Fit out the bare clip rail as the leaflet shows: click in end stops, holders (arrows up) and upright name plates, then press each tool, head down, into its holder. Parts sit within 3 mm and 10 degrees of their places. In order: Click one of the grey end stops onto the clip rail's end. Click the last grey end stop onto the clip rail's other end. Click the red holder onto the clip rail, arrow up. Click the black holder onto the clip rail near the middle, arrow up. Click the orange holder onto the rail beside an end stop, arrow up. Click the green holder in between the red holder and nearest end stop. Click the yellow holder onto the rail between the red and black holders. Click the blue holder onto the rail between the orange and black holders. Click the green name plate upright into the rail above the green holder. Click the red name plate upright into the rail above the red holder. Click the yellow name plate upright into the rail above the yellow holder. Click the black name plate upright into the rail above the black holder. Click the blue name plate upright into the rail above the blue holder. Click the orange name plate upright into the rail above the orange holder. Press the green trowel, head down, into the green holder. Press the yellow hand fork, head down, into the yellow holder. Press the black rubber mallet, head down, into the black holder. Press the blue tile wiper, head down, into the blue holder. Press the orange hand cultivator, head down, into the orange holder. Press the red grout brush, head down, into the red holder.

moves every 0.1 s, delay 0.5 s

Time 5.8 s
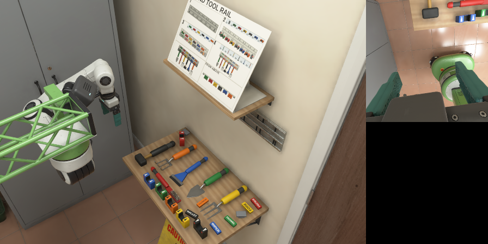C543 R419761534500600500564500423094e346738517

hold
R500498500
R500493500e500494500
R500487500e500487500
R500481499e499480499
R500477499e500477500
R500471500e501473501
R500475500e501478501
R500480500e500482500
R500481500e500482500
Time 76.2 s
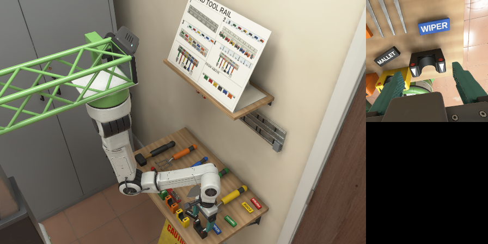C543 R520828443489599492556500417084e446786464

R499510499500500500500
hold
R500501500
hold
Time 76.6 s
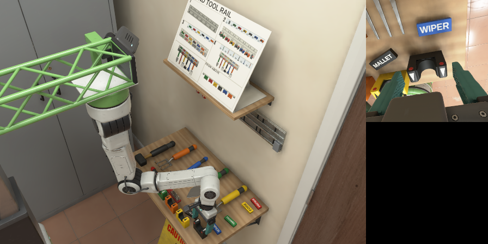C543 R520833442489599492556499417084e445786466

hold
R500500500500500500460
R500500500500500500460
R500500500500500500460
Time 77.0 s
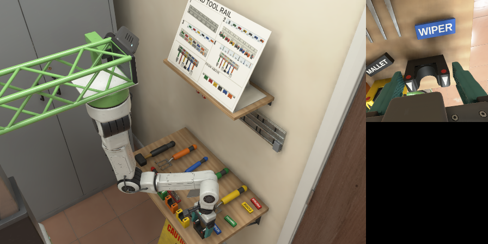C543 R519838441489599492556500417084e445786467

hold
R500499500500500500460
R500499500500500500460
R500499500500500500490
R499500500500500500490
R500494500500500500490
R501484500
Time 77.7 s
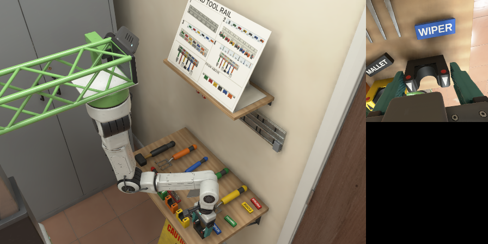C543 R519838441489599492556499417073e445786467

R505475504502504498500
R511470511504512493500
R516470517506520490500
R516473521509524489500
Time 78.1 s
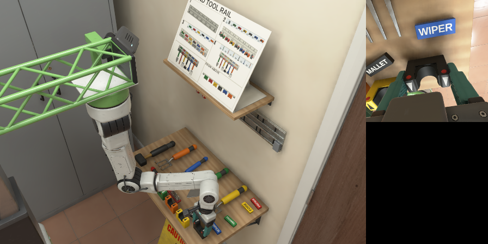C543 R519838441489599492556499417069e445786467

R514475522511524489500
R513475523511524489500
R511476522512525489500
R510477522514525490500e493498516
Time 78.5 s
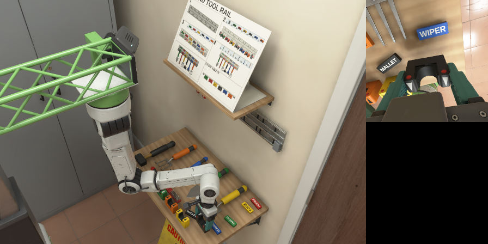C543 R522827444495600496547499411069e445786466

R509477522515524492500
R508476522515523493500
R507477522516523493500
R506477522518523494500
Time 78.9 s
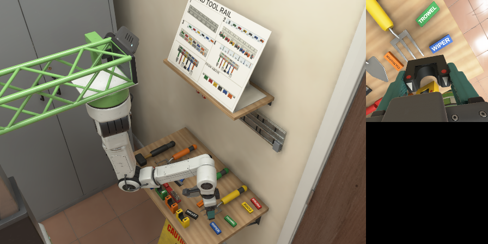C543 R529817454512599509513508401069e445785469

R506477522519522495500
R506477522519521495500e495491531
R505477521520520496500e495489532
R505477521521519497500e497486535
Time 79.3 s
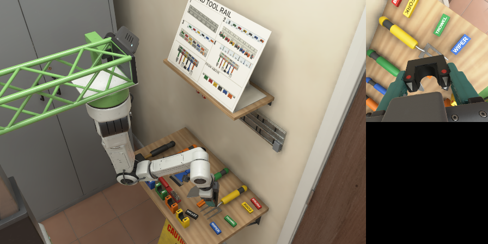C543 R532807463529593523481529406069e442784476

R505477521522519498500e499483538
R504478521523518498500e499481539
R503477521524517499500e500478538
R503477521525516499500e502476538
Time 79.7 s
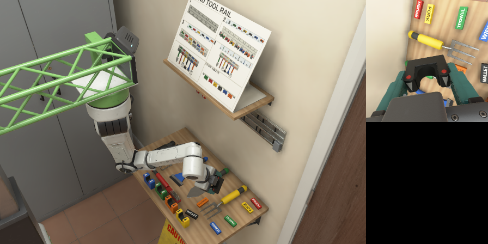C543 R535797472546582535457555428069e440781489

R503477522525514500500e504474537
R503477521526513501500e505472535
R503477521526512501500e505470533
R502477521527511501500e505469532
